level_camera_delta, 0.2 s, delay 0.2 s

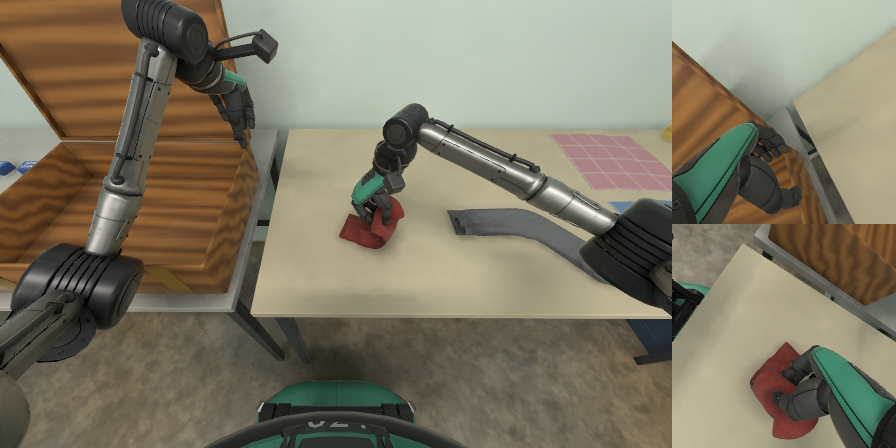R 101 436 346, 44 89 -10, -87 45 19, 6, tips 18 38 124, 20 60 126, 3 57 125, -13 49 120, -28 52 109. L -181 280 450, -1 100 0, 6 0 -100, 51, tips 15 -14 124, 21 -79 125, 4 -80 125, -12 -80 121, -27 -82 109. Base. Head 0 45. Camera 1285, 0 79 61, 100 0 0

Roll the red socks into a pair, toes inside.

R480493503496495477495t504543474i500471487m502488495r501498499l500501500 L500500500t500500500i500500500m500499500r500500500l500500500 B500500500
